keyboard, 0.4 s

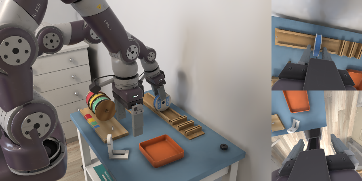R -40 438 687, 0 100 0, 49 0 -87, 94. L 87 590 1154, 26 96 15, 49 0 -87, 40. Base. Camera 681, -2 44 90, 100 5 0

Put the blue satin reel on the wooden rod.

L> x40
